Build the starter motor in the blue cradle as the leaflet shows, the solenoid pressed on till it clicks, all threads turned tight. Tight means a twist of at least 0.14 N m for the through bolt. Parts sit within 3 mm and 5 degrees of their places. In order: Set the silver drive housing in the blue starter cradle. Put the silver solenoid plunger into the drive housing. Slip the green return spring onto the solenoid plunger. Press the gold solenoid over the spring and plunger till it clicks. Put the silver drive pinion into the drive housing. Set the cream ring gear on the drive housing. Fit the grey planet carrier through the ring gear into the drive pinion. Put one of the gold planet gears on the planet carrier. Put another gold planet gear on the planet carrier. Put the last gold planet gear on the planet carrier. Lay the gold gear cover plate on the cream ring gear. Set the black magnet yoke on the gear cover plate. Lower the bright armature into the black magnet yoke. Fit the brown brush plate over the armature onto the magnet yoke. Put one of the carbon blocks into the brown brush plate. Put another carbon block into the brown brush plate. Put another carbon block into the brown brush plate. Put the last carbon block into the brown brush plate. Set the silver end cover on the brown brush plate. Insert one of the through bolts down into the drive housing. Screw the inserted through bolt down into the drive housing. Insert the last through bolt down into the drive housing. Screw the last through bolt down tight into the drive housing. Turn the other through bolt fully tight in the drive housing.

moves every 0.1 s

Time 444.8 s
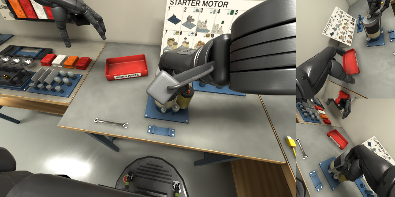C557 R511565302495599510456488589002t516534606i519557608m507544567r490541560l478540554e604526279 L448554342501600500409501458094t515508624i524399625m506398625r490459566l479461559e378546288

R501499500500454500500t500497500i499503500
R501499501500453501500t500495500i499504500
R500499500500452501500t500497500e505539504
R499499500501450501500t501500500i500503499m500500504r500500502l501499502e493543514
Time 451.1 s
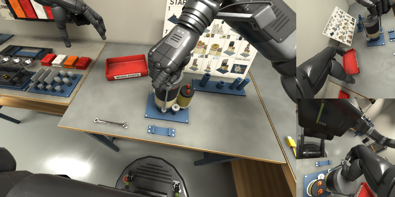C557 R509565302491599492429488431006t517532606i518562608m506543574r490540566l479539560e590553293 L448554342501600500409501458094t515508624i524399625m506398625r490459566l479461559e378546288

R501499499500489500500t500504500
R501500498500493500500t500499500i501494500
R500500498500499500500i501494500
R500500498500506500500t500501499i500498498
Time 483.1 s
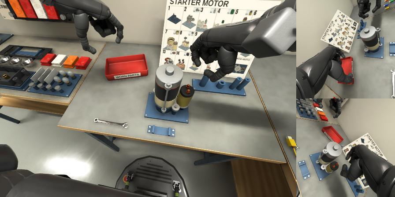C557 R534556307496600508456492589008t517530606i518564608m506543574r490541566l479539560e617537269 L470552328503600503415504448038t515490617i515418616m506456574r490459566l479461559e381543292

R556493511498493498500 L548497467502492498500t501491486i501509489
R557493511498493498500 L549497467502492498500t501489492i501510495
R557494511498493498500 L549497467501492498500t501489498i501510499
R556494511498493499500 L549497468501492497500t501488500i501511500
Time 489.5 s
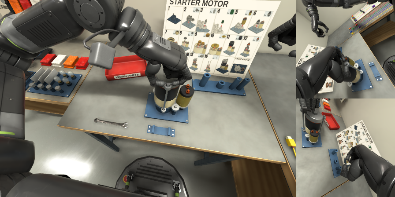C557 R585554318500600500437500578008t517530606i518564608m506543574r490541566l479539560e632548243 L511565302511599500401511504007t518469606i518437608m506457571r490460563l478460556e408545313

L498498499500453499500m500500502r500500502l500500502
L498499499500453499500t500500501m500500502r500500502
L499499500500465499500e518481504
L499498500
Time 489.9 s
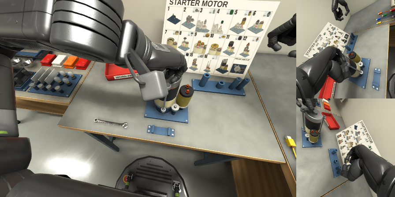C557 R585554318500600500437500578008t517530606i518564608m506543574r490541566l479539560e631548244 L510565303510599507418513444007t518469607i518437608m506457574r490460566l478460558e410533312

L499499500500496500500l501501501
hold
hold
hold
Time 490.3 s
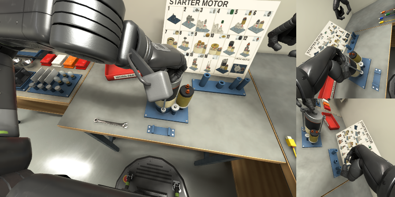C557 R585554318500600500437500578008t517530606i518564608m506543574r490541566l479539560e631548244 L510565303510599507418512444007t518469607i518437608m506457574r490460566l479461559e411533313

L499499499
L499499499
hold
L499500498
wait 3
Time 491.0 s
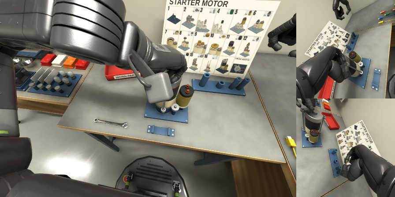C557 R585554318500600500437500578008t517530606i518564608m506543574r490541566l479539560e631548244 L510565302510599507418512444007t518469607i518437608m506457574r490460566l479461559e412533313

L498500500500494500500t500496500i500504500
L498500500500489500500t500495500i501505500
L499500499500489500500t500497500
L499500499500493500500t500501499i501505500
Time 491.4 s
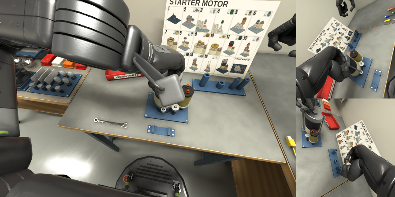C557 R585554318500600500437500578008t517530606i518564608m506543574r490541566l479539560e631548244 L510566302509599508425512435004t517468607i519441608m506457574r490460566l479461559e414531313

L500501500t500501499i499501500
L499502500500500500500t501496497i500503498r500500499
L498502499500502500500t501490495i501507495m500500497r500500497l500500498
L498501499500506500500t502484492i503512493
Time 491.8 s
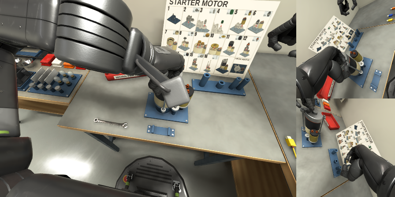C557 R585554318500600500437500578008t517530606i518564608m506543574r490541566l479539560e631548244 L510566302509599508426512434003t518468606i518442607m506457573r490460565l479461559e414531313

L500501500500521500500i503514492m500500497r500500497l501500497
L500501500500538500500t501484492m500500497r500500497
L500501500500547500500m500500497r500500497l501499498
L501501499500549500500m500500497r500500497l500500498
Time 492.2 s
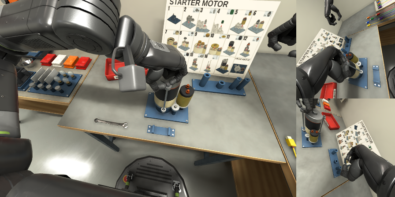C557 R585554318500600500437500578008t517530606i518564608m506543574r490541566l479539560e632548244 L510566303511599503405511471003t519467607i518442607m506457569r490460562l479460556e408540312

L502502498500550499500i503515492m500500497r500500497l500500498
L502502497500553499500e521533512
L501502496500554499500m500500497r500499497l500499498
L501502495500555500500
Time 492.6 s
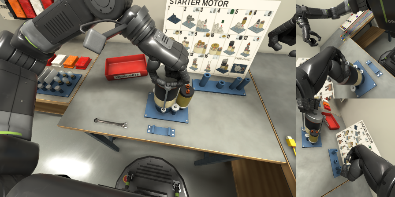C557 R585554318500600500437500578008t517530606i518564608m506543574r490541566l479539560e631548243 L511566302511599495409512540002t519467607i518442608m506457566r491460559l479460553e414552316

L500502495500555500500
L500502495500555500500i503515491m500499498r499499499l500499499
L500502496499542499500
L501502498499522499500
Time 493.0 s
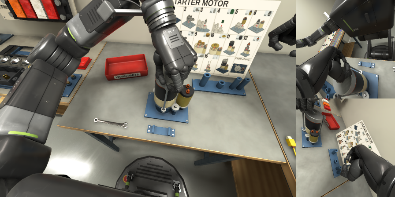C557 R585554318500600500437500578008t517530606i518564608m506543574r490541566l479539560e631548243 L511566301505599489456512589002t523467607i519443608m506456563r490459557l479459552e434556321

Lt495485491m500499499r500499499l500499499
Lt494485491
Lr500499499l500500499
Lt494486492i502514490r500499499
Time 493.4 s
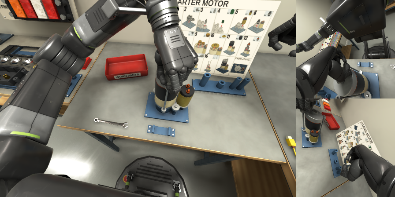C557 R585554318500600500437500578008t517530606i518564608m506543574r490541566l479539560e632548244 L511566301505599489462512592002t523466606i519443608m506455562r490458556l478458551e436556321

hold
L502501500t497492496i501509495
L503498500500499500500t500499500i500501500r500501500e499496500
L504496500500498500500t502502501i499498501
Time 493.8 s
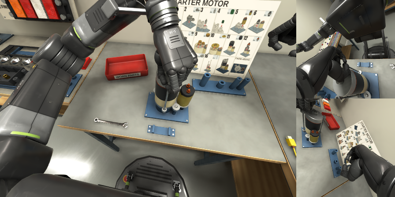C557 R585554318500600500437500578008t517530606i518564608m506543574r490541566l479539560e632548244 L510566301504599489461512592000t521465606i520444608m506455562r490457556l478458551e436555321

Lt502503501i500496501
L501498500499489499500t500504500i499496500
L499499500500468499500t500504501i500496500
L496499500500451500500t500504500
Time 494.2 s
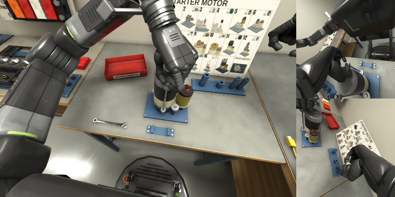C557 R585554318500600500437500578008t517530606i518564608m506543574r490541566l479539560e631548243 L511565301507599490443512582006t523468606i519440608m506455562r490458556l478458551e429555320

L495499500500444500500t500504500i500498500e446488486
L497499500500445499500t498501500i499498500m500501503r500501502l500500501e452481484
L499499500501447499500t497499500m500501506r500501506l501502505e460471483
L499499500500449499500t496498500m500500507r500501505l500501504
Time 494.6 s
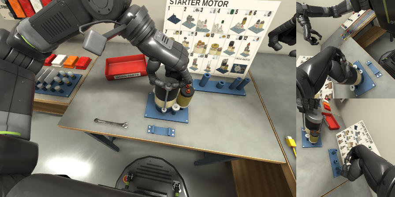C557 R585554318500600500437500578008t517530606i518564608m506543574r490541566l479539560e632548243 L511566302511599498402511519009t521471607i518437608m506456565r490459558l478459552e410547314

L498498499500451499500m500500506l501503504
L497499499500452499500t498499500m500500506r500499504l501502503e499465493
L498498500500466499500l501501503
L499498500500483499500r500499503
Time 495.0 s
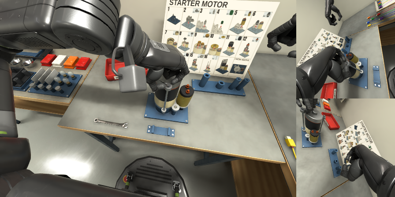C557 R585555318500600500437500578008t517530606i518564608m506543574r490541566l479539560e631548244 L510566303511599505408512463008t518469606i518437608m506456572r490459563l479462557e408535311

Lm500500501r500500502l500500502
hold
Ll500500501
L499499498500499500500t499496500i500505500r500501501
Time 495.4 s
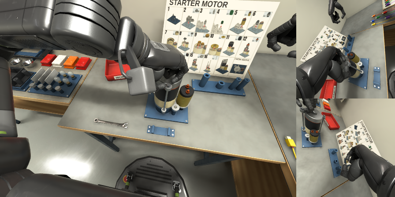C557 R585555318500600500437500578008t517530606i518564608m506543574r490541566l479539560e631548244 L510565303511599506411512455007t518469607i518437608m506456574r490459565l479462559e408534311

L499500498500493500500t499495500i500506500l500499501
L499501498500489500500
L499501499500491500500i500506500
L498501499500494500500t501502499i501502499
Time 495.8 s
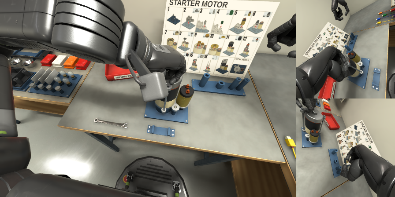C557 R585555318500600500437500578008t517530606i518564608m506543574r490541566l479539560e631548244 L510566302510599507417512446001t517465607i518442609m507456574r490460566l479461560e410532312

L498503499t502493495i502509494m500500499r500500498l500500498
L498505499500501500500t502485491i503516489m500500497r500500497
L498504499500503500500t502481488i504519486l501500497
L498504499500509501500t502481490i504519487m500500497r500500497l501499497
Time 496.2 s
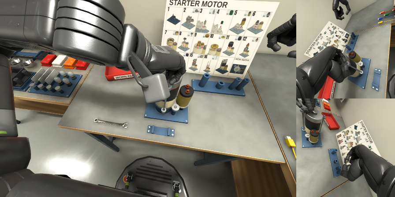C557 R585555318500600500437500578008t517530606i518564608m506543574r490541566l479539560e631548244 L510566303511599507418513445001t518465605i519442608m507456571r491460564l479461558e410533312

L499504498500525501500t502481489i504521486m500500497r500500497
L499504498500539501500m500500497l500500498
L500504498500546500500m500500497r500500497l500500498
L500504498499548500500
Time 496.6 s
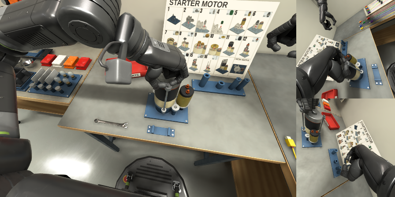C557 R585555318500600500437500578008t517530606i518564608m506543574r490541566l479539560e631548244 L511566303511599502402512487001t519465605i518442608m507456568r491460560l479460555e406541312

L500504497499548500500m500500497r499500497l500499498
L499505496500548500500
L499505496500550499500m500500497r500499498l500499498e533520514
L499504496500546499500
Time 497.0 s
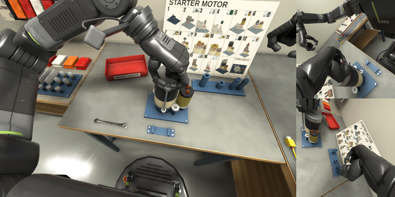C557 R585555318500600500437500578008t517530606i518564608m506543574r490541566l479539560e631548243 L511566302510599494414512550001t520465605i518442608m507456565r490460558l478459553e415550317

L498504496500529500500
L498504496500512500500m500499499r499499499l500499499
hold
hold
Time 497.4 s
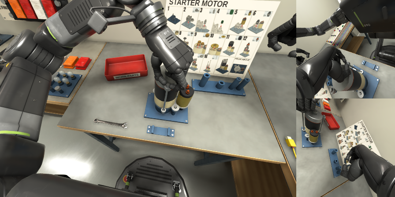C557 R585554318500600500437500578008t517530606i518564608m506543574r490541566l479539560e631548243 L511566302509599492429512570001t521465606i518442609m507455563r490459556l478458551e422551318

Li505521485r500498499
hold
Lt499484491i504517488
L497501497t499494497i501507496r500501500
L497498497500500500500t500501500i500499500
L498497497
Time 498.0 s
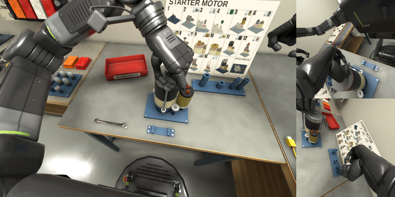C557 R585554318500600500437500578008t517530606i518564608m506543574r490541566l479539560e631548243 L511566301508599492429512570002t520466606i518442608m507455563r490458556l478458551e422551318

L498497498500498499500t501502500i500498500
L498499499500484499500t501503500i500497500
L498500501500467500500t499503501i499495500m500501505r500501502l501502503
L498499501500457500500t498502500m500502507r500501506l500501503
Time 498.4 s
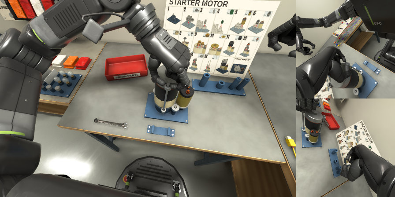C557 R585554318500600500437500578008t517530606i518564608m506543574r490541566l479539560e631548243 L511566301510599494415511552006t520468606i518439608m507455564r490458556l478458552e416550317

L498498500500455499500m500502508l500501504e468477485
L498499499500455499500t498500500i500499499m500500506l500501502
L498499499500457499500m500499504r500500502l501502504
L498498499500471499500r500500502
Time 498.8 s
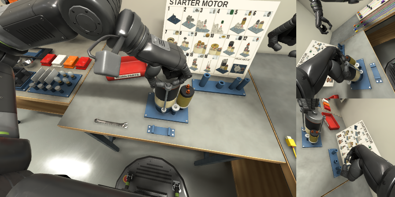C557 R585554318500600500437500578008t517530606i518564608m506543574r490541566l479539560e631548244 L511565302512599502402512487008t518469606i518436608m507456573r490459562l478461557e406540311

Lr500500502l501501504
L499499500r500500502l500500502
Lm500500501r500500502
hold
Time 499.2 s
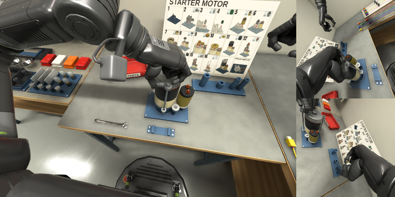C557 R585554318500600500437500578008t517530606i518564608m506543574r490541566l479539560e631548244 L511565302512599503402512482008t518469606i518436608m507456574r490459565l478461559e405538311

L499500499500497500500t500495500i501505500r500500501
L499501499500491500500
L498502499500489500500
L498501499500491500500i500505500
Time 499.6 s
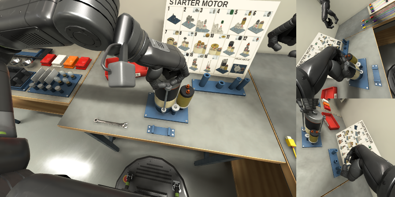C557 R585554318500600500437500578008t517530606i518564608m506543574r490541566l479539560e631548244 L510566302512599504405512471001t517465606i519441608m507456574r490459565l478461559e406536311

L499501499500495500500t500504500i500505500
L499503499t500501499i500503499
L499505499500501500500t501497497i501504497m500500498r500500499l501500498
L498505499500503500500t500498499i500501498m500500497r500500498l501499498
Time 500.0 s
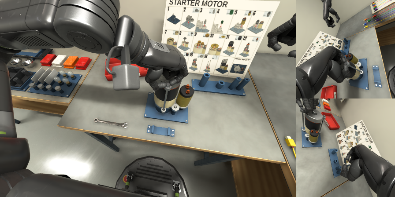C557 R585554318500600500437500578008t517530606i518564608m506543574r490541566l479539560e631548244 L510566303512599504406513469001t518466605i519442607m507456573r490459565l479461558e406536311

L498504499499511500500
L499504499499527501500
L500504499500540501500t500500501i501503500r500500499
L500503499500547500500i501504499
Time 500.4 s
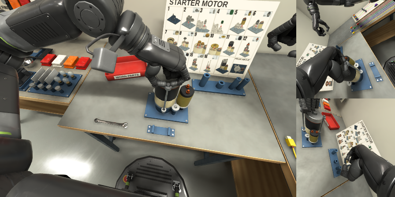C557 R585554318500600500437500578008t517530606i518564608m506543574r490541566l479539560e631548244 L511566302512599499401512508001t518465604i519441607m507456571r490459563l479460557e406542312

L500503498500549500500t500499501i501506499m500500499l500500499e525525514
L500503497500550500500
L500503497500549500500t500498500i501507498m500500498r500500499l500500499
L499504496499550500500t499496499i501508497l500500499e546513514
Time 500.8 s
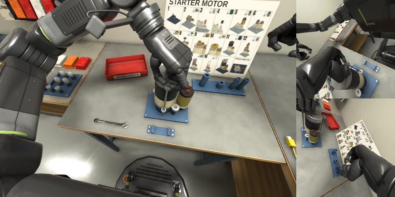C557 R585554318500600500437500578008t517530606i518564608m506543574r490541566l479539560e631548244 L511566302508599492428512568001t519465605i519442607m507456570r490459563l479460556e419550318

L499504497499543500500e541507510
L499504498499525499500t499494499i502509496r500500499
hold
Lt497493498i502510495m500500499r500499498l500500499
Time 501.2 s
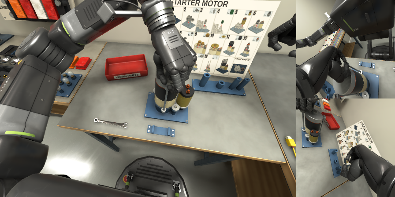C557 R585554318500600500437500578008t517530606i518564608m506543574r490541566l479539560e631548244 L511566301506599489451512587001t520465605i519442608m507456569r490459562l479460556e429551320

L500504499500501500500t497492498i501511494
hold
L500504499500501500500t498491497i503512493m500500499
hold
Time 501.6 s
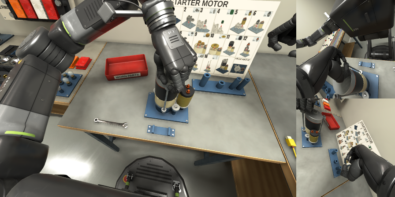C557 R585554318500600500437500578008t517530606i518564608m506543574r490541566l479539560e631548244 L511566301506599490452512587001t520465605i521442608m507456568r490458560l478460555e430551320

L500503499t499495498i501507496
L501501499t500499500i496500499
L502498499t501502501i495497501m500500501
L503496500t502503501i498497501
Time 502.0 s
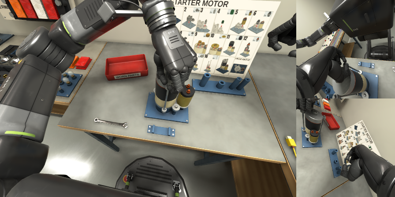C557 R585554318500600500437500578008t517530606i518564608m506543574r490541566l479539560e632548244 L511566301506599490452512587002t520466605i519442608m507456568r490458560l478460555e430551320

L502492500t500504500i499497500
L499487499t500504500i499496500
L498486499t499502500i499496499m500500502r500500502l500500502
Lt498501501m500500504r500502503
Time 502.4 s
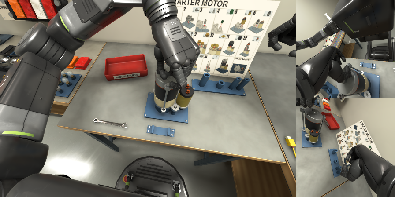C557 R585554318500600500437500578008t517530606i518564608m506543574r490541566l479539560e631548243 L511561301506599489452512587008t519470605i518437608m507456570r490459561l478460556e431549320

Lm499500504r500502503
Lm499500503r500501503l500500502
L499499499
Lm500500502r500499503l501501502
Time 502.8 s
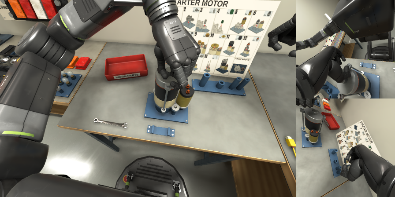C557 R585554318500600500437500578008t517530606i518564608m506543574r490541566l479539560e631548243 L511561301506599489452512587008t518470606i518436607m506457573r490460565l478460558e431549320

L498496499500497500500l501500501
L498494500500493500500i500501500l501500501
L499493502500488500500l500500501
L499493504500484499500
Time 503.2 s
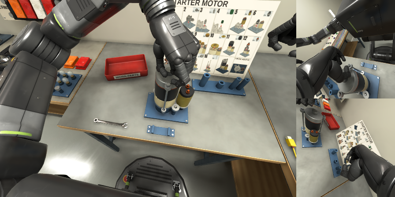C557 R585554318500600500437500578008t517530606i518564608m506543574r490541566l479539560e631548243 L511559302507599490442512581008t518470606i518437608m506457574r490459566l479461560e429548320

L499494506500481499500
L499497508500480500500e481493495
L500499509500480500500
L500499509500480500500
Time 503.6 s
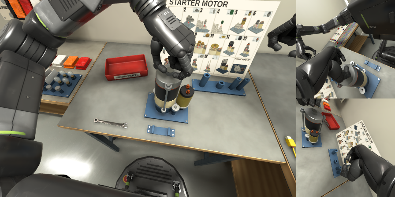C557 R585554318500600500437500578008t517530606i518564608m506543574r490541566l479539560e631548243 L511559305509599492422512561008t518470606i518437608m506457574r490459566l479461560e421546318

L499499509501481500500
L499499509501481500500
L499500509500481500500
L500500509500481499500
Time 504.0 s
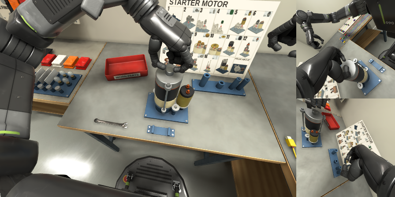C557 R585554318500600500437500578008t517530606i518564608m506543574r490541566l479539560e631548243 L512559310511599495408512538008t518470606i518437608m506457574r490459566l479461560e415544316

L500499509500480499500e487492494
L500499509500480500500e486488493
L499499509500480500500e490490494
L500499508501481500500e491492495
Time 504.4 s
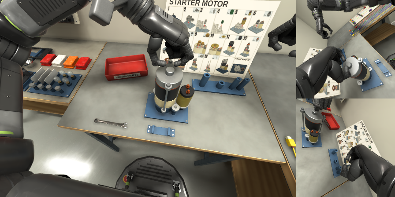C557 R585554318500600500437500578008t517530606i518564608m506543574r490541566l479539560e631548243 L512559314512599498401512511008t518470606i518437608m506457574r490459566l479461560e410540314

L500499509501481500500e493490495
L500499509500480500500e495488495
L500499509500480499500e496488495
L500500509500480500500
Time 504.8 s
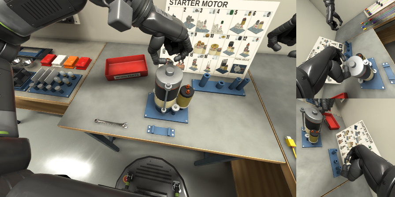C557 R585555318500600500437500578008t517530606i518564608m506543574r490541566l479539560e631548244 L513559318512599501402512486008t518470606i518437608m506457574r490459566l479461560e408536312

L499499509500481500500
L500499509501481500500
L500500509501481500500
L500499508500480500500
